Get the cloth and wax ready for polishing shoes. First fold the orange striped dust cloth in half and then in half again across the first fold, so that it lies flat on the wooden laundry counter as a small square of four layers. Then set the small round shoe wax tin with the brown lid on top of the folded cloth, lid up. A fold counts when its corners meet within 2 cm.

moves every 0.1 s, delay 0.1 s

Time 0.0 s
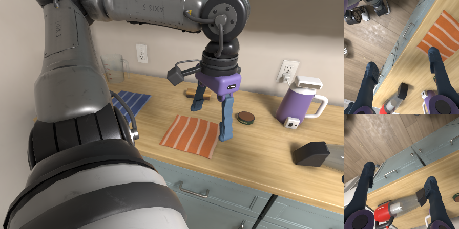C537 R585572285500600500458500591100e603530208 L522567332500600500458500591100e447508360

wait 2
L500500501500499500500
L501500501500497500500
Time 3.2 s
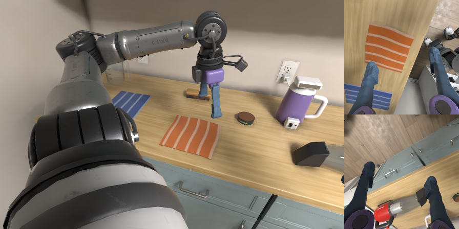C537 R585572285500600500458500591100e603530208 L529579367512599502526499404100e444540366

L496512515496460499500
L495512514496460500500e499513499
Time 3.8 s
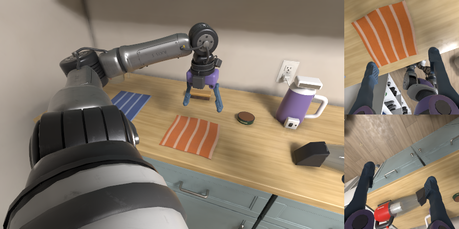C537 R585572285500600500458500591100e603529208 L526586376510599503590492457100e443550365

L493513511497464501500e500511498
L493513510497466501500e497512497
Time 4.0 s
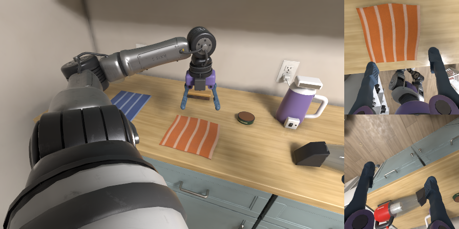C537 R585572285500600500458500591100e603530208 L525589379509600503598492484100e443553365

L492513510498467501500
L493513508498469501500
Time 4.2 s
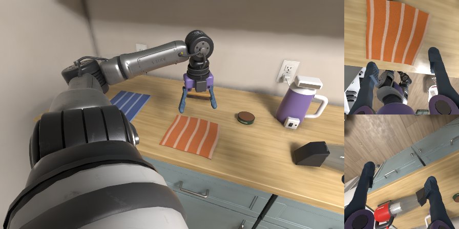C537 R585572285500600500458500591100e603530208 L523593382507600502598492517100e443555364

L493513507498471501500
L493512507498472501500
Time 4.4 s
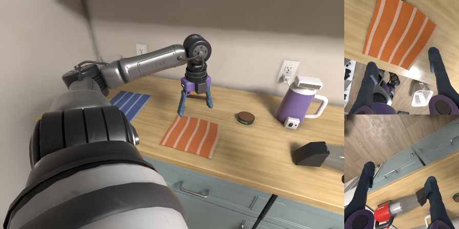C537 R585572285500600500458500591100e603530208 L522595383506600502594493535100e442558364

L493511506498474502500
L494510506498476502500
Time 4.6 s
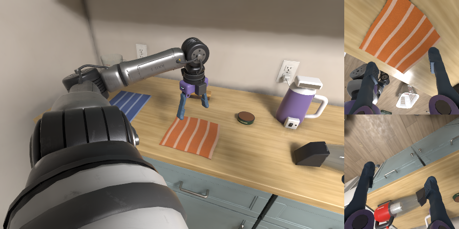C537 R585572285500600500458500591100e603530208 L520598385505600502584495554100e442561363

L494509505499478501500
L494509504499481501500
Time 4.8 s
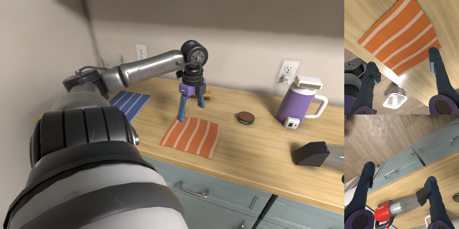C537 R585572285500600500458500591100e603530208 L518600387503600501569497572100e442562363

L495509503499483502500
L495507503500484502500
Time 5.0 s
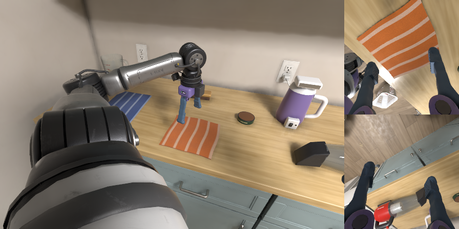C537 R585572285500600500458500591100e603530208 L517603387502600500558498582100e441563362

L496506502500487501500
L497505502500489500500
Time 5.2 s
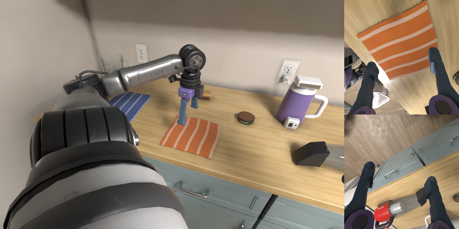C537 R585572285500600500458500591100e603530208 L516604388501600501550499587100e441564362

L497504502500491500500
L498503501499494501500
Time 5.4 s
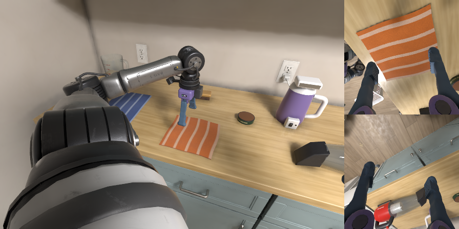C537 R585572285500600500458500591100e603530208 L515605389501600501540499591100e441565361

L499501500499497501500
L500500500500499500500
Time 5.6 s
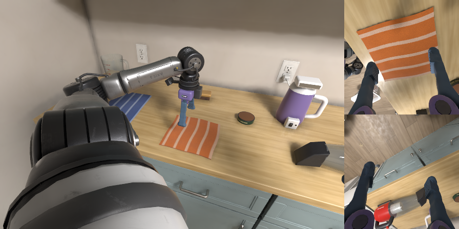C537 R585572285500600500458500591100e603530208 L515606389500600500537500593100e441566361

hold
hold
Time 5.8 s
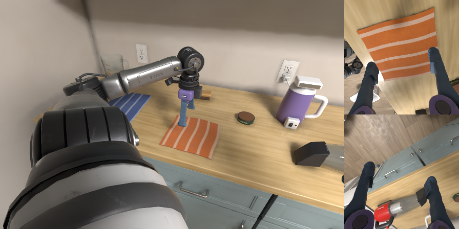C537 R585572285500600500458500591100e603530208 L515606389500600500536500593100e441566361

L500500500500503500460
L500500500500520500460e496486503
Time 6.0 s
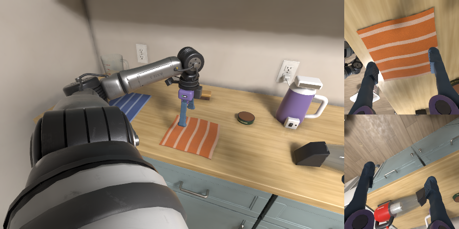C537 R585572285500600500458500591100e603530208 L515606389500600500536500593100e441566361

L500500500500539500460
L500500500500549500460
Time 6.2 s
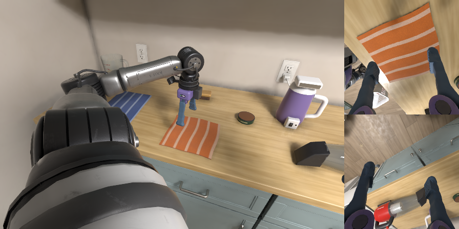C537 R585572285500600500458500591100e603529208 L515606389500600500548500587097e440563361

L500500501500552500479
L500500500500554500500
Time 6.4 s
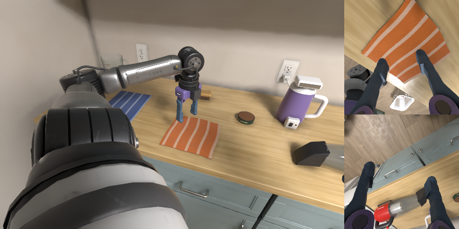C537 R585572285500600500458500591100e603529208 L515605389500600500583500556055e440561362

L500500500500554500500
L500500500500554500500
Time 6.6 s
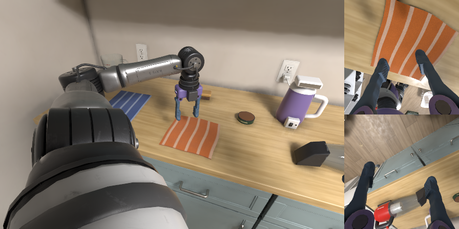C537 R585572285500600500458500591100e603529208 L515606389500600500599500517055e440559362

L500500500500554500500
L500499500500554500500
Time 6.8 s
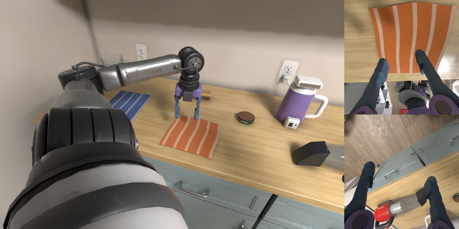C537 R585572285500600500458500591100e603529208 L515606389500600500597500476055e440558362

L500500500500554500500
L500500500500554500500
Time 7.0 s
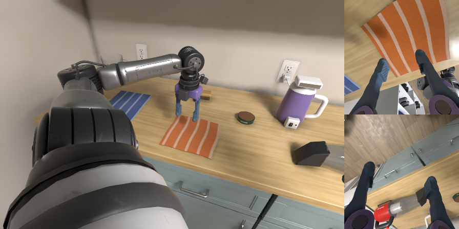C537 R585572285500600500458500591100e603529208 L515605389500600500585500447055e439557362

L500500500499554500500
L500500500499554500500
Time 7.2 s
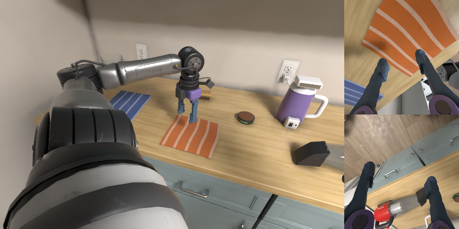C537 R585572285500600500458500591100e603529208 L515605389500600500557500418055e439557363

L500502500500551500500
L504509497500535500500e501491502
